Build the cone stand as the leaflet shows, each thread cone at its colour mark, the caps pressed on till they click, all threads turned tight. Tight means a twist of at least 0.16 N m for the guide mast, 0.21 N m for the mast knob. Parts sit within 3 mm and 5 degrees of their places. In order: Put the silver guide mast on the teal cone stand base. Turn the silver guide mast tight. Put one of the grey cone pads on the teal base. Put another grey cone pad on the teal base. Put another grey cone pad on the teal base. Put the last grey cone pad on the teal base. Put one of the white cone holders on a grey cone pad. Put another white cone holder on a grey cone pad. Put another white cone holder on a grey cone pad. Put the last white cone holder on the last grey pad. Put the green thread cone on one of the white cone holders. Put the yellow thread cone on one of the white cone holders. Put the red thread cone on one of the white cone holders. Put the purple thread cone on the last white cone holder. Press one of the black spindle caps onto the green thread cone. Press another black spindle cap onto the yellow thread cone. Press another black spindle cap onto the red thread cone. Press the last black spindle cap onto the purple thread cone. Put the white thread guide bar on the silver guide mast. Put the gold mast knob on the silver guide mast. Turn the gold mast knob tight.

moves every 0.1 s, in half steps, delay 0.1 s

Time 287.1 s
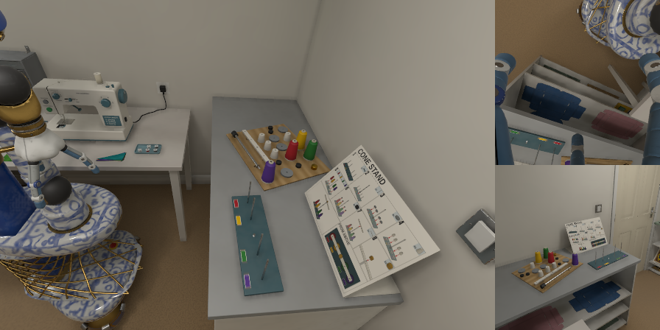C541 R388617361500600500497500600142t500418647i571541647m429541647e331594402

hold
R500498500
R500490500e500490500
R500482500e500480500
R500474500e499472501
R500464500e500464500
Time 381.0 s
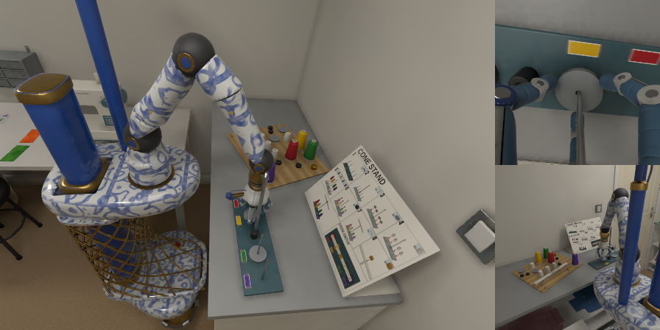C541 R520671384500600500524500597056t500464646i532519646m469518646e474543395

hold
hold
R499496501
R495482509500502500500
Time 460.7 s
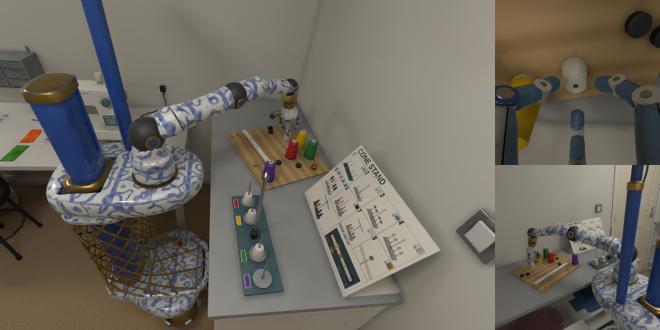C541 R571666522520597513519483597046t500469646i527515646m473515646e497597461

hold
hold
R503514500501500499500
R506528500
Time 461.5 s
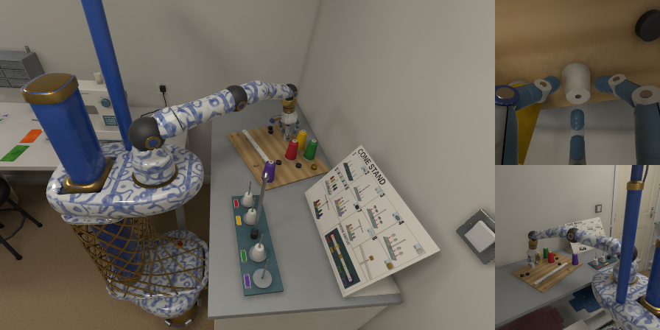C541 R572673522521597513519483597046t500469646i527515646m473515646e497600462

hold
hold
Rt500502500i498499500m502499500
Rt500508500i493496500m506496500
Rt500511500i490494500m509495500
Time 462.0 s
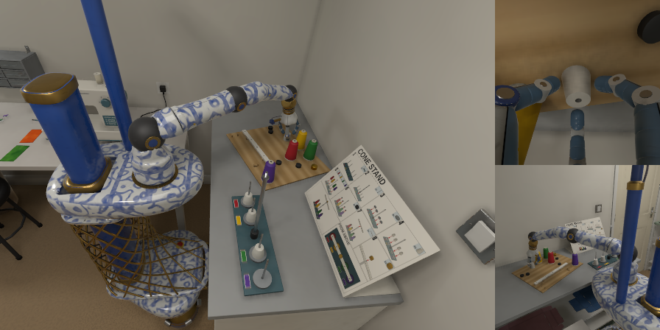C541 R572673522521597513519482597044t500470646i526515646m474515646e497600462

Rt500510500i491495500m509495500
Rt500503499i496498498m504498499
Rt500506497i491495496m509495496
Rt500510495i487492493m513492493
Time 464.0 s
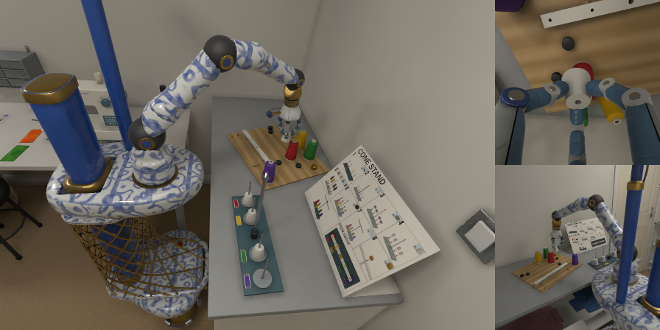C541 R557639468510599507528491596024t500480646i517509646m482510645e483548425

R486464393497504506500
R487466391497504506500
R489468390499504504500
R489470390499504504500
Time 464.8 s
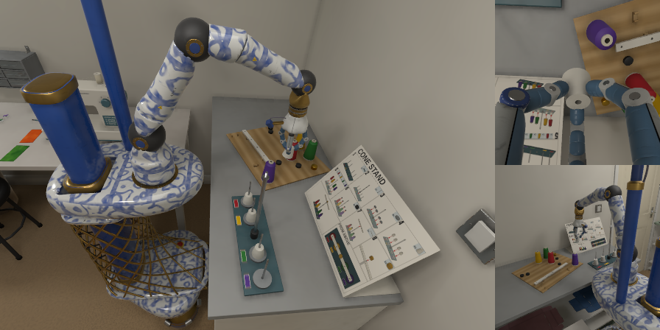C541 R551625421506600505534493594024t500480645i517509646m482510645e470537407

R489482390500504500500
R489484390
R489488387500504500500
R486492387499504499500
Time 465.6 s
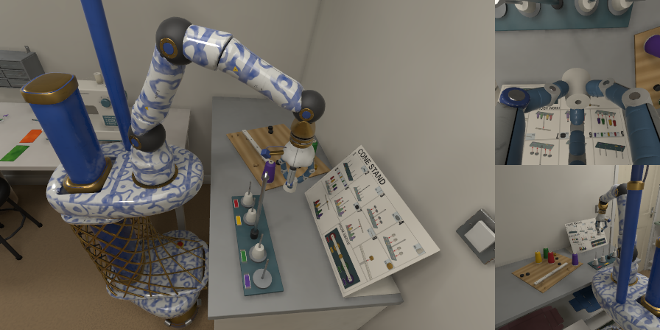C541 R544621373508599506539491592024t500480646i517509646m482510645e465537394

R475520396500502492500
R472526396500502492500
R466532399501502490500
R462538403503502489500
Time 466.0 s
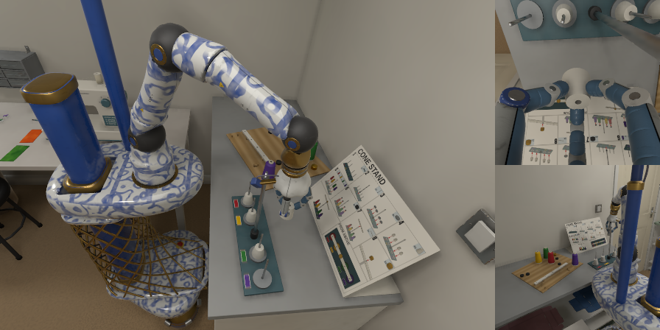C541 R538626351514599507539488591024t500480645i517509646m482510645e463539385

R459546409503502489500
R461550419501500490500
R470546441500500492500
R482536469500502494500
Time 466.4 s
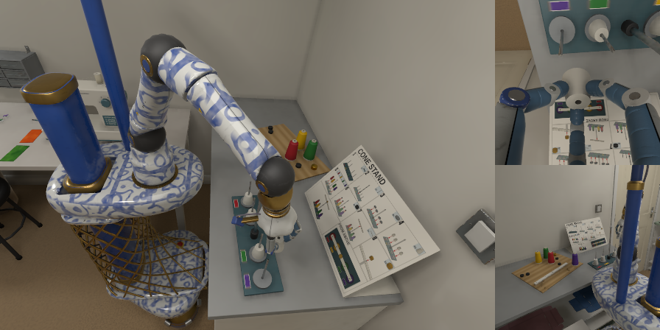C541 R530636332522597509538483591024t500480646i517509646m482510645e461542376

R491522489
hold
R500500500
hold
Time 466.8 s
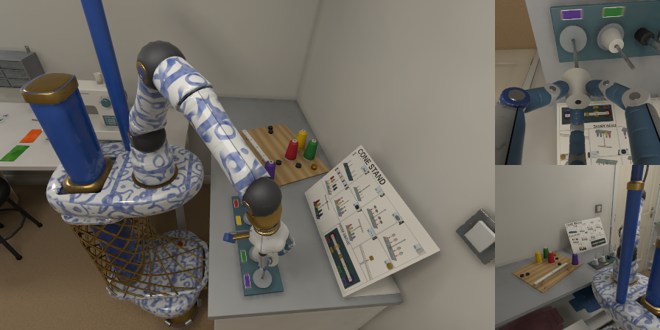C541 R528640330523597509539482590024t500480646i517509646m482510645e461543374

hold
R499500501499500501500
R494502503497500506500
R494504503499500507500i488495495
R496506502
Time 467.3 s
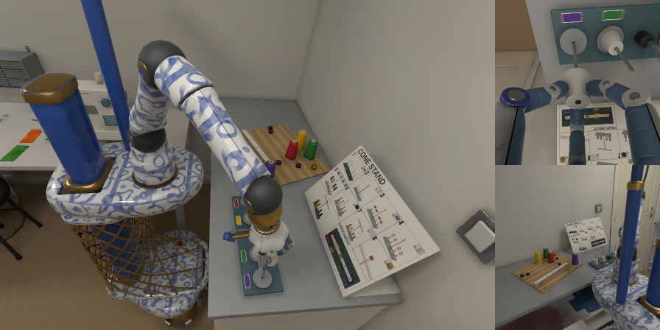C541 R528641330520598508539484591024t500480645i517509646m482510645e462543375

R497508500500500503500
R499508501
R500508500
R500508500
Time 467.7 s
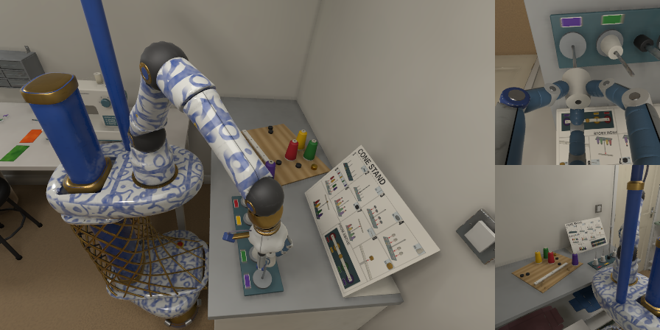C541 R527643330519598508539485591024t500480645i517510646m482510645e463543375

R500506500
hold
hold
hold
R500524500
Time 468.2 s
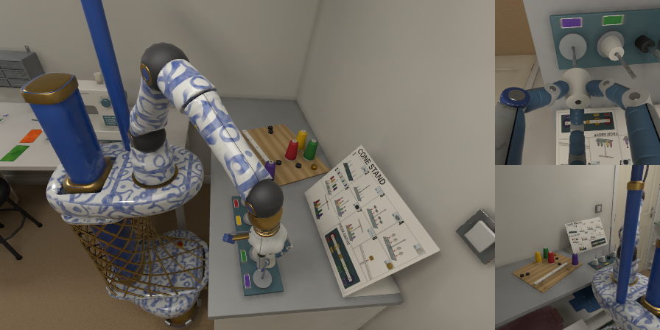C541 R527643330519598508539485591024t500480645i517510646m482510645e463544374

R500550500
R500566500
R500568500
R500568500
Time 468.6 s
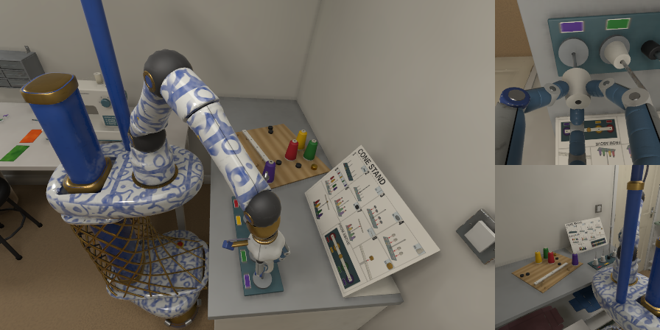C541 R527654330519598508539485591024t500480645i517510646m482510645e466548370

R500568500
R500560500
R500546500
R499524501
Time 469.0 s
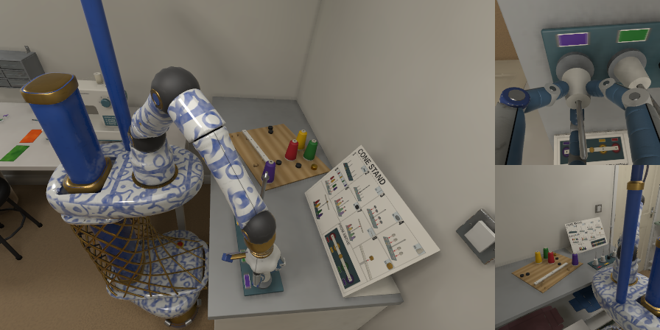C541 R527668330519598509539485591024t500480645i517510646m482510645e470554365

hold
hold
R500500500
Rt500506498i491495496m509495496
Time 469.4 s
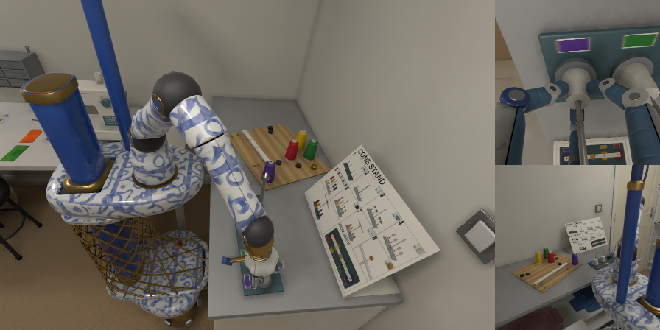C541 R527670330519598508539485591024t500480645i517510646m482510645e470554365

Rt500502499i497498499m503498499
Rt500499500i501500500m499500500
Rt500499500i501501500m499501500
Rt500498500i502501500m499501500
Rt500498500i502501500m498501500
Rt500494500i506504500m495503500
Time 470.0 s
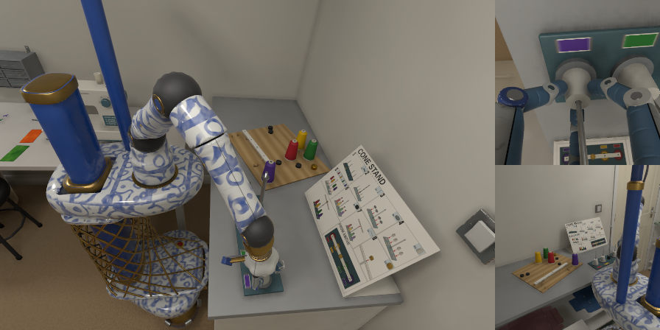C541 R527670330519598508539485591030t500477646i520511646m479511646e470554365

Rt500488500i510506500m490506500
Rt500486500i512507500m489507500
hold
Ri505503500
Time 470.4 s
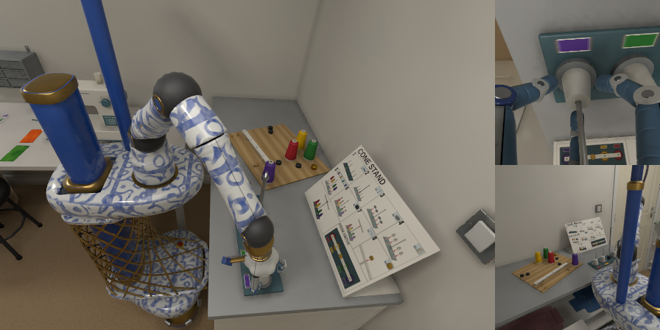C541 R527670330519598508539485591057t500463646i531518646m469518646e470554365

hold
R503496500t500499501m499501501
R510476501499498501500
R523456505499496504500
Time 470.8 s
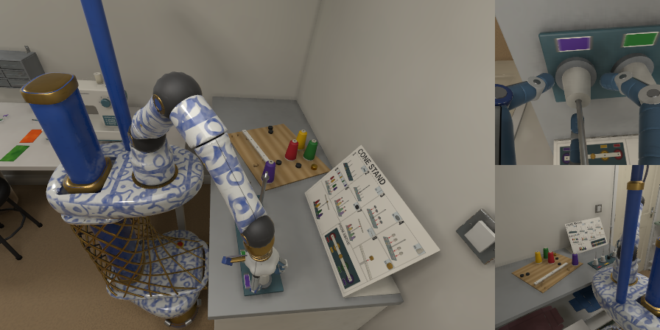C541 R528668330519598508539485591061t500461647i533519646m467519647e470553366

R544442517496492507500
R563440529495488509500
R571446550495488509500
R565458568496490507500
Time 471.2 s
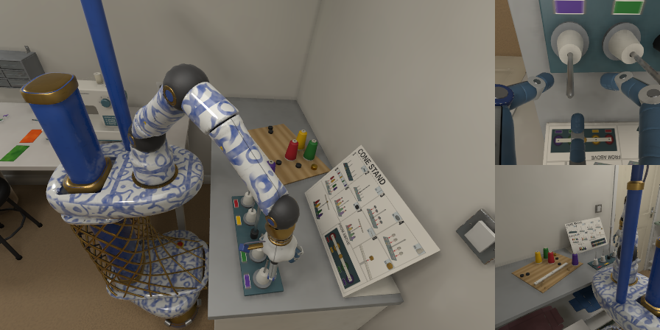C541 R540656336513599506533490594061t500461647i533519646m466520647e475552374

R557468582496490507500
R553476592497492506500e530496553
R549482596497494503500
R547486599499494501500
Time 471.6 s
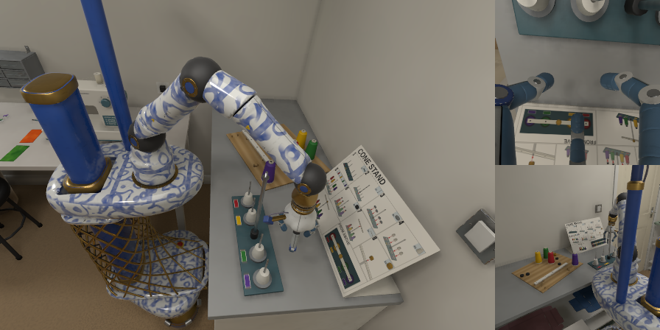C541 R552650355508600504528494596061t500461647i533519646m466520647e481551384

R541488599499494501500
R538492602500494500500
R537492604500494500500
R535494605
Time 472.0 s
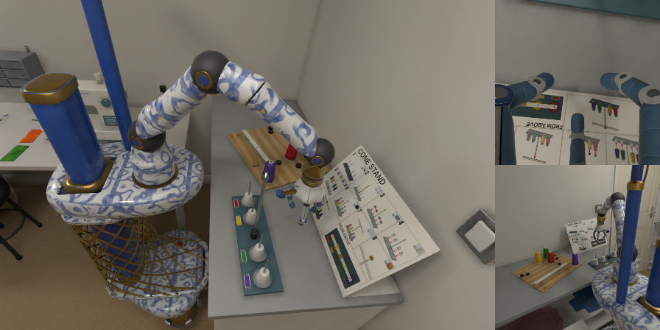C541 R561648377508600503523495597061t500461647i533519646m466520647e485550394

R534496604501496499500
R531496604500494497500
R531494604
R531496604500496497500
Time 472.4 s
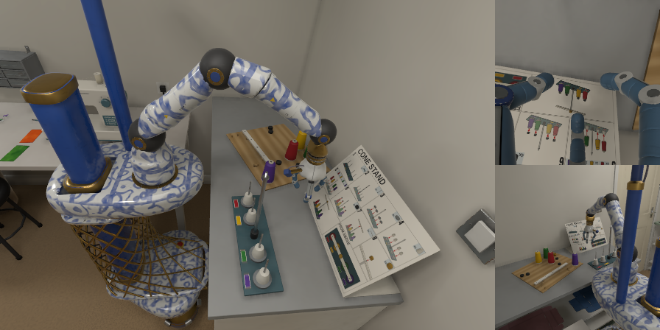C541 R568647400509600503521495598061t500461647i533519646m467520647e489552403

R531498604501496496500
R531498604501496496500
R530496605503496494500
R530498605503496494500
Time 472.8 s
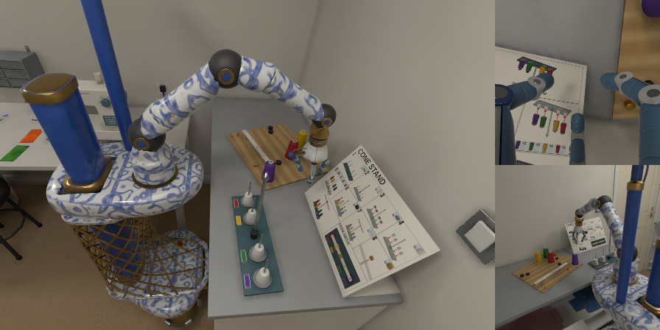C541 R575647422511599504517494598061t500461647i533519646m467520647e492555413

R530498605501496493500
R530500605501496493500
R531498604503496491500
R530498602503496491500
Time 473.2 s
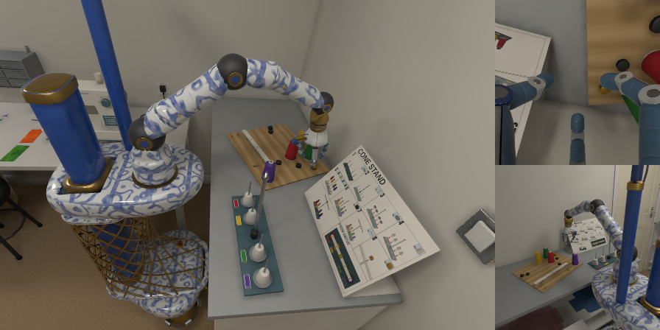C541 R582646445516599505514493599061t500461647i533519646m467520647e497561423

R530500602503496489500
R531500604503496489500
R533500605503498489500
R532502602503498489500
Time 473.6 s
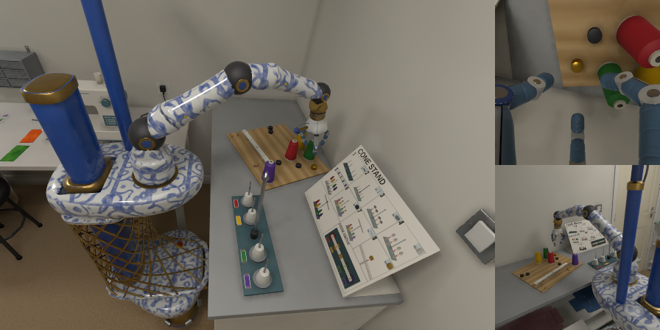C541 R589646467522597506511491599061t500461647i533519646m467520647e500571435

R531504595503496489500
R528508584503496489500
R520514557
R511520529
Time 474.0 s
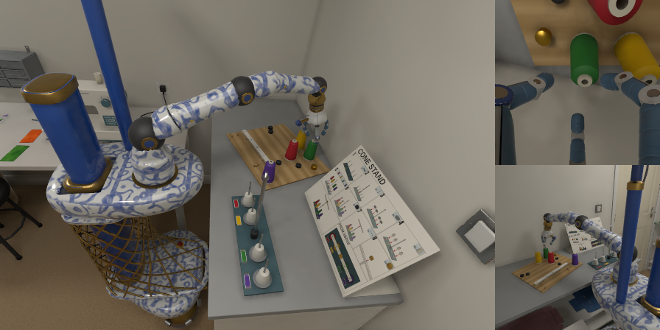C541 R595648485528596508508490599061t500461647i533519646m467520647e503586445

R506514511
hold
R501498499501500499500
R501498499
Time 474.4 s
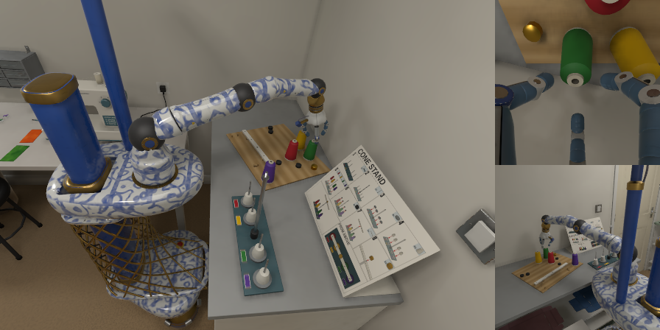C541 R596650486529595508508489599061t500461647i533519646m467520647e504589446

hold
hold
R497516497
R496532493
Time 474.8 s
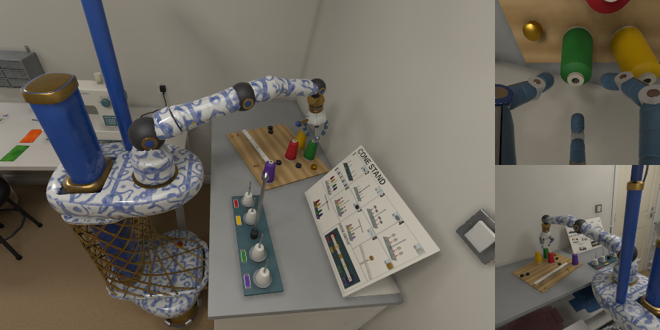C541 R596651486529595508508489599061t500461647i533519646m467520647e504588446

R496542493499500501500
R497542494
R497540497
R499532499
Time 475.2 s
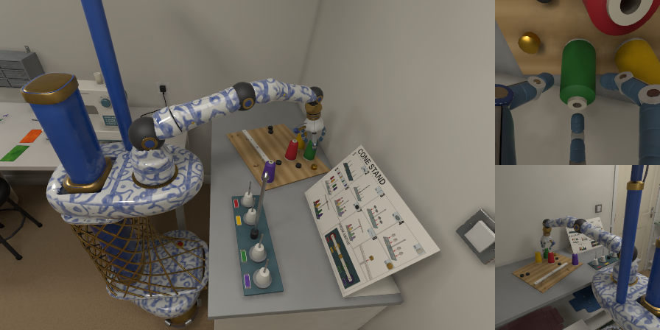C541 R595660485529595508508489599061t500461647i533519646m467520647e504589445

R499518499
R500504500
hold
hold
R500500500t500503500i498499501m503498500
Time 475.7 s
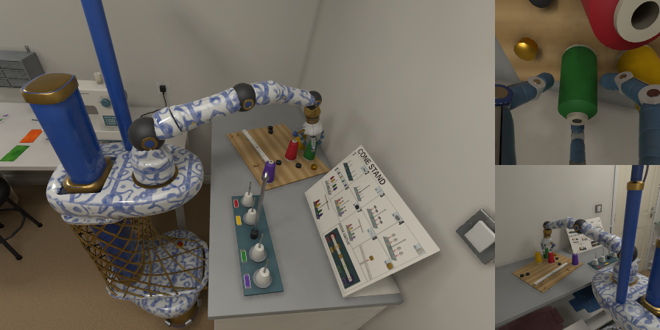C541 R595662485529595508508489599061t500461647i533519646m467520647e504589445

Rt500509500i493496501m508495500
Rt500513500i490494500m511493500
Rt500512500i489494500m511494500
Rt500504499i494497498m506497498
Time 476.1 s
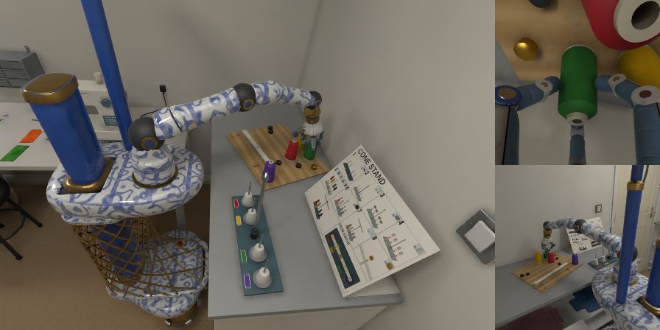C541 R595662485529595508508489599041t500472647i525514647m475515648e504589445

Rt500506497i490494496m510494495
R500496500t500510495i485492493m515491493
R498480493i486492494m514493494
R497462483499500501500i486493494
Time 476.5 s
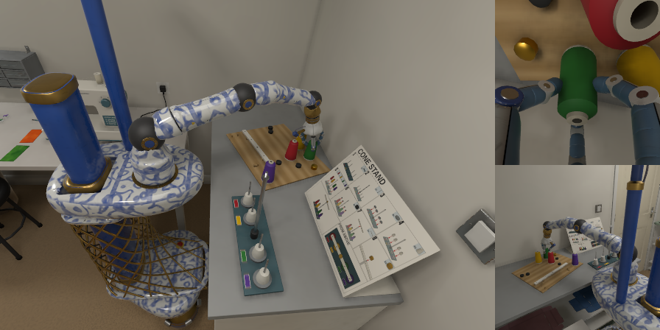C541 R595661484529595508508489599039t500473646i525514647m476513646e504588445

R488456458497500506500t500510496i485492493m514493494
R481456430497500509500t500511495i483491492m515491493
R475462407497498511500t500511496
R473468400497498511500m515492494
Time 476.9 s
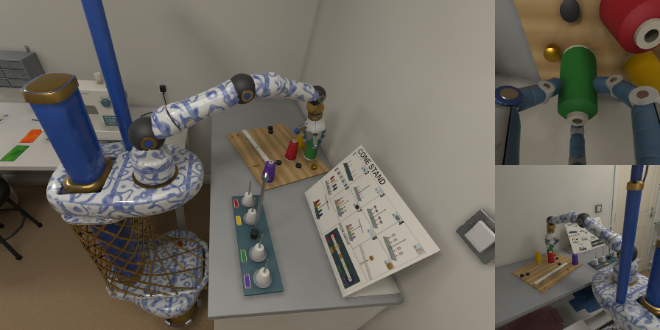C541 R591652471524597506508491599039t500473646i524513646m476513646e502576437

R472472399497500511500
R470474398497500511500
R469474396496498510500e480454454
R469476396497498509500
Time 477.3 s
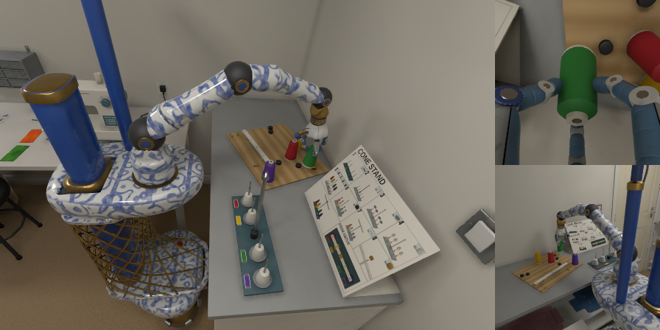C541 R584647449517598505508494599039t500473646i524513646m476513646e498564425

R469478399497498509500
R469478396
R469480396497498506500
R466480396497498506500
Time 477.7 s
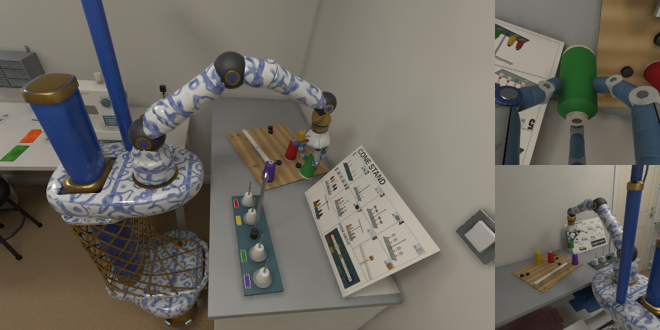C541 R577642427512599504507495600039t500473646i524513646m476513646e492555414

R468480398
R466480396499500504500
R466480396
R466480399
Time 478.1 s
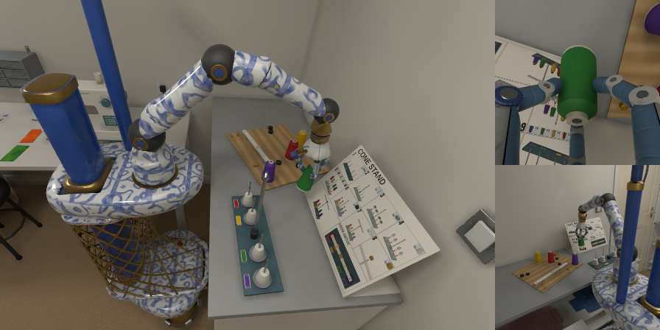C541 R569638404510599504507496600039t500473646i524513646m476513646e486549405

R463482399
R461482399500500500500
R459480401500500497500
R456480401
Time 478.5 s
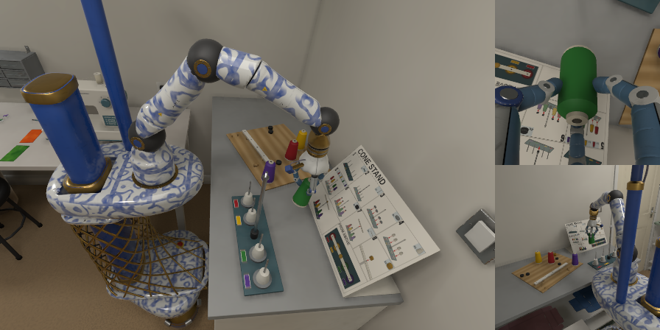C541 R561634383511599504507495600039t500473646i524513646m476513646e479545396

R452482402500502497500
R448482404500504494500
R440480410501506493500
R433480417501508493500
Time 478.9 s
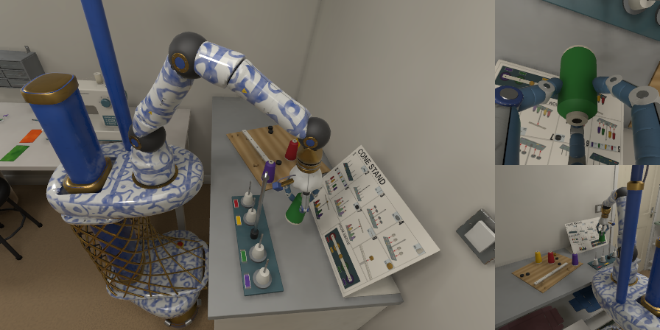C541 R549630363515599504509494599039t500473646i524513646m476513646e470541390

R422480429501510490500
R414482443502514486500
R411486466502516486500
R419492484504516487500
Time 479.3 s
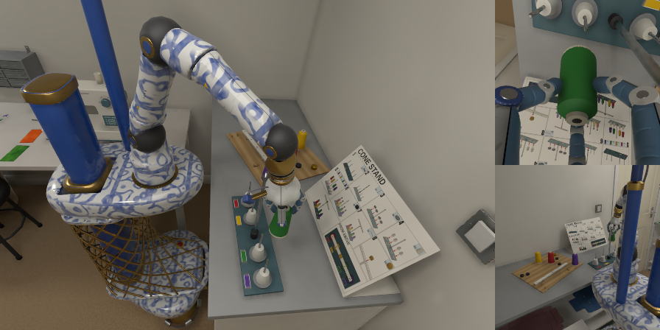C541 R532627351525597504518491598039t500473646i524513646m476513646e455534391

R445506494503512491500
R472516498
R490512499
R497504500500500500500
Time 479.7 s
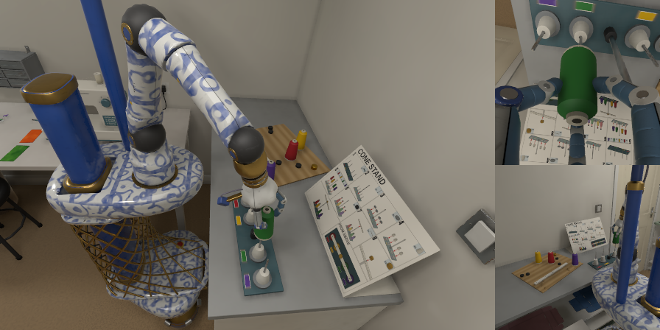C541 R524629350530595504523489597039t500473646i524513646m476513646e449532394

hold
hold
R504518501502500507500
R507538501502500513500i484490492m514493494
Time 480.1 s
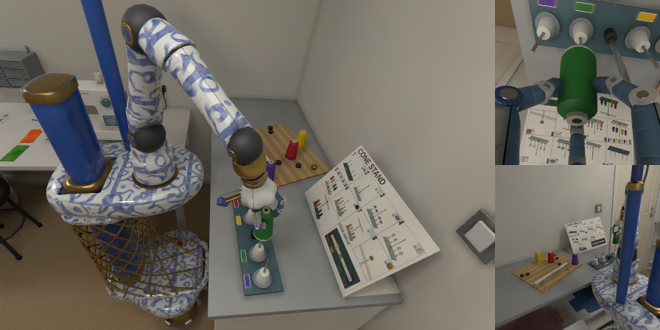C541 R524630350528596504523489597039t500473646i524513646m476513646e450532393

R507552501
R503560500500500503500
R499564501500500503500
R500566500
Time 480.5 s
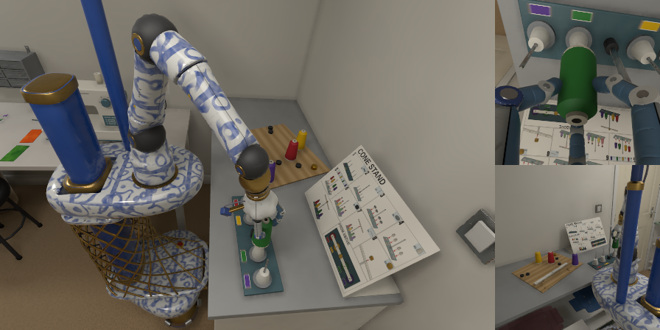C541 R525643350523597505523490597039t500473646i525513646m477513646e457536388

R500566500
R499562501
R499552501
R500538500
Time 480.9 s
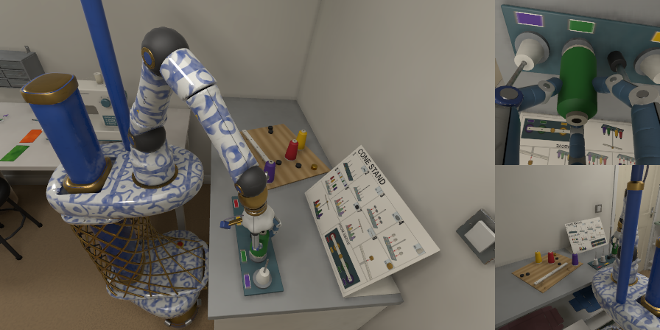C541 R525657350523597505523490597039t500473646i525513646m477513646e462540382

R499522499
hold
hold
hold
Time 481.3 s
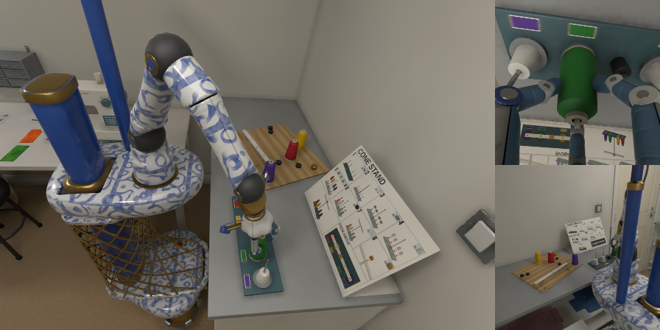C541 R525660350523597504523490597039t500473646i525513646m477513646e463541381

Rt500509497i487493495m510495497
Rt500503499i496498499m504498499
Rt500499500i501500500m499500500
Rt500499500i501500500m499500500
Rt500498500i501501500m499501500
Rt500498500i501501500m498501500
Rt500494500i504503500m495503500
Rt500492500i506505500m493504500
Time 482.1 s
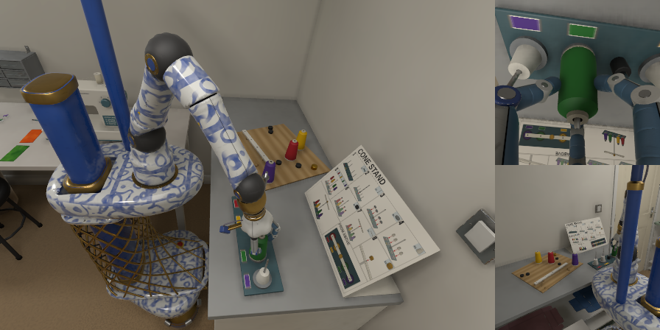C541 R525659350523597504523490597045t500469646i528514647m474514646e463541381

Rm494504500
Rm496503500
hold
hold
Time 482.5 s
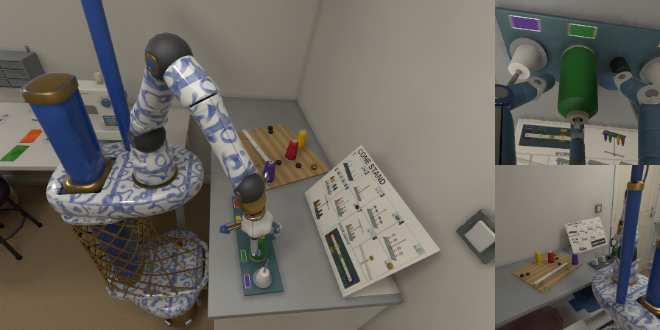C541 R525659350523597504523490597060t500462646i533519647m467519646e463541381

R500496500
R499476501500498500500
R496452502500494500500
R492426500500488503500
